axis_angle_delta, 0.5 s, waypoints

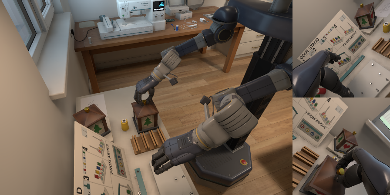R 600 -105 164, 11 -2 -99, 99 -12 11, 15, tips 15 27 125, 24 55 125, 6 59 126, -10 43 56, -21 41 51. L 652 241 231, 0 0 -100, -92 40 0, 96, tips 15 12 123, 21 -106 124, 4 -106 125, -12 -107 122, -28 -104 102. Camera 834 446 728, -31 -68 -67, -90 43 -2

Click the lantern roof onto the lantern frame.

right position: 0.0 -0.1 0.1; rotation: -0.75 -0.20 -0.63 0.1; gripper: 4.0; thumb: 0.0 -1.0 -0.1; index: 0.0 1.7 0.0; middle: 0.0 1.3 0.0; ring: 0.0 -0.3 0.4; little: 0.0 -0.2 0.4
left position: 0.0 0.0 0.0; rotation: 0.04 1.00 0.03 0.1
